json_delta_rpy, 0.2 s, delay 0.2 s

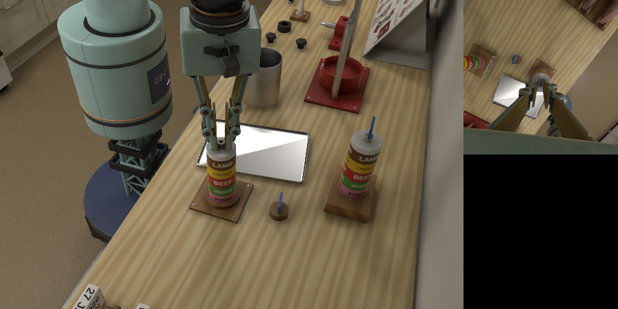R 481 -386 182, 0 0 -100, -91 -42 0, 14. Camera 702 -941 734, -24 66 -71, 94 34 1

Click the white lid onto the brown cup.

{"arm": {"position": {"x": 0.1, "y": -0.1, "z": -6.2}, "grip": 0.04}}
